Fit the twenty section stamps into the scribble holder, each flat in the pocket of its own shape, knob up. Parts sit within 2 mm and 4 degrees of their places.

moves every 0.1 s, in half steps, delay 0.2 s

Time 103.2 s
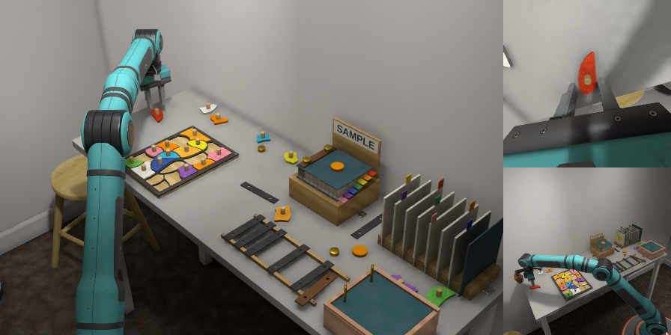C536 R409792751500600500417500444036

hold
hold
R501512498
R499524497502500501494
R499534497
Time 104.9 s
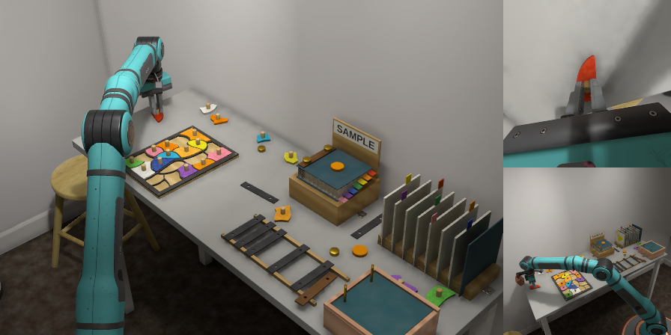C536 R409799751500600500417500444013

R510436461500508500500
R519424426500520500500
R530434386500540500500
R537454356500556500500
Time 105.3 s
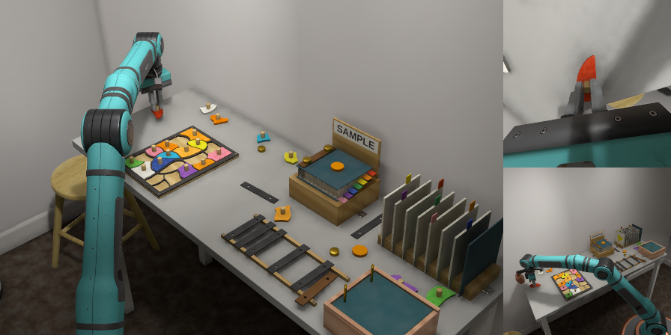C536 R411790745500600500414500449013

R540476339500566500500
R541488332500570500500
R542492328500572500500
R545492328498574500500
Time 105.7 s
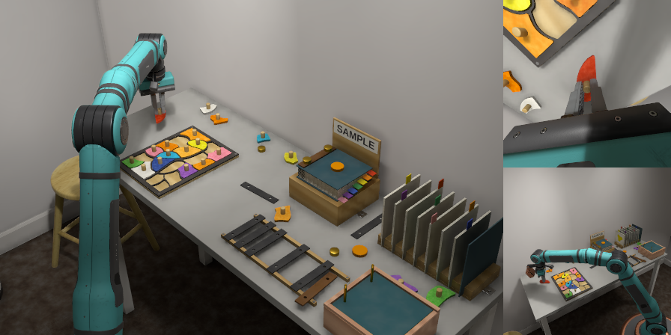C536 R417786720499600501401500483013

R543492328498574500500
R542494331498572498500
R541498334500570498500
R538506342500564498500
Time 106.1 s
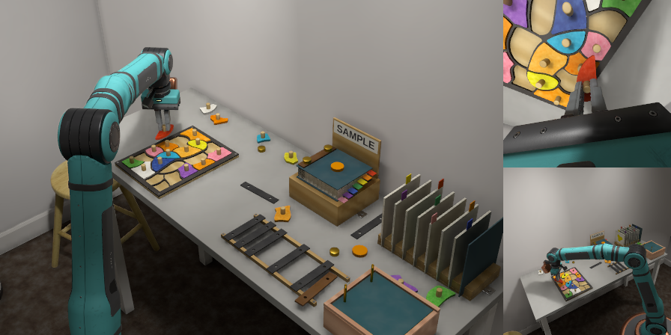C536 R424785693500600500403500524013

R532524369500548500500
R524542404500530500500
R515548444
R507540471
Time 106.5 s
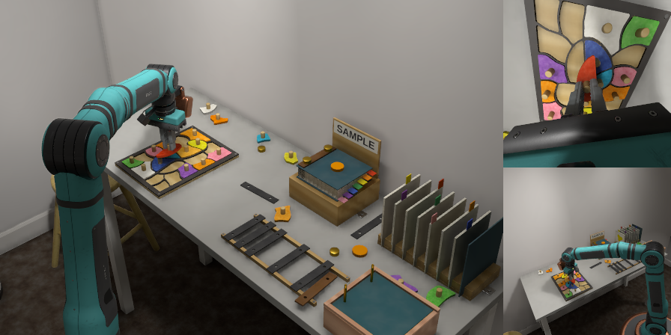C536 R429789674500600501412499547013

R502524487
R502510495500502500500
hold
hold
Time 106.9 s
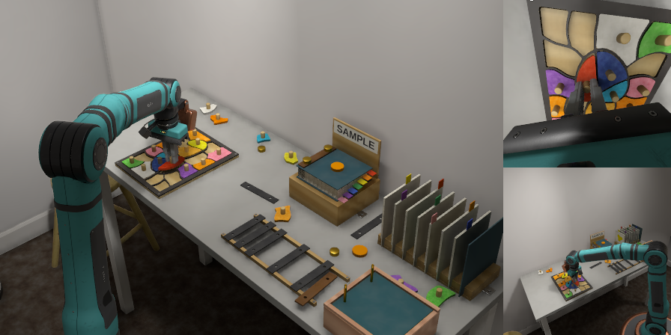C536 R430794671500600500413500549013

hold
R499500498
R497504499
R496508498
R498508497
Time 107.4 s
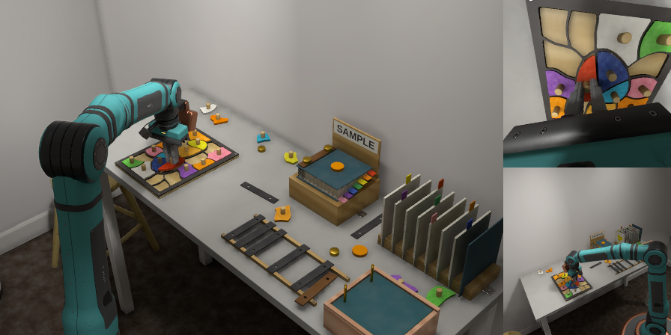C536 R430795671500600500413500550013

R501508497
R501506497
hold
R499500498
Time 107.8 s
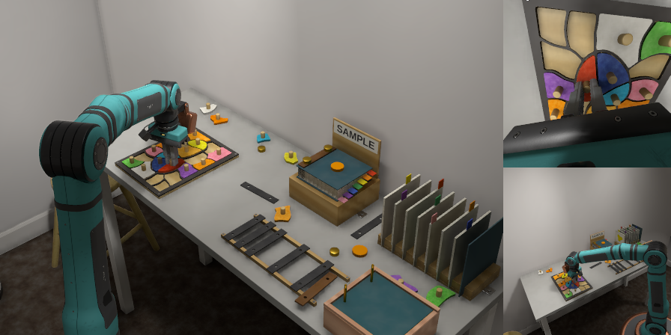C536 R430797671500600500413500550013

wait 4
R499500498
hold
hold
R499500498500500500514
hold
hold
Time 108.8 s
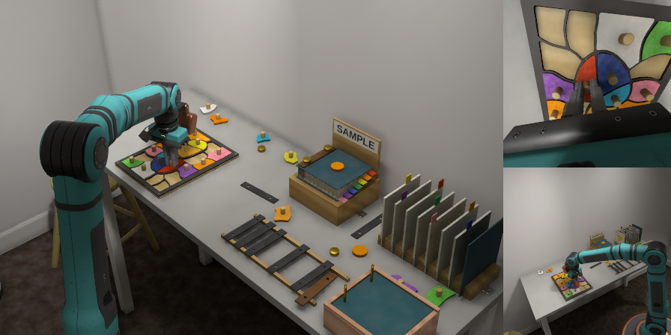C536 R430797671500600500413500550013

hold
R501488497
R504472495
R522456483500496500500
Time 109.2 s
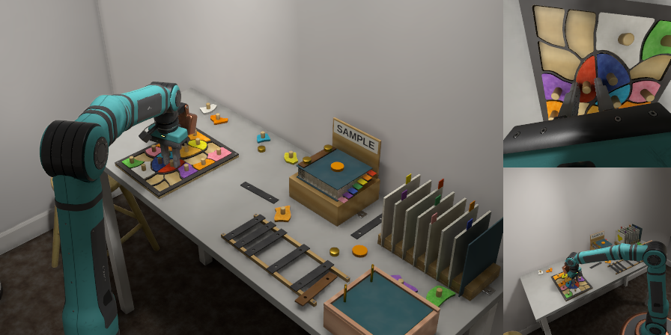C536 R429797671500600500413500550027

R551442461500488500500
R586448437500474500500
R614462417500458500500
R629480406500446500510
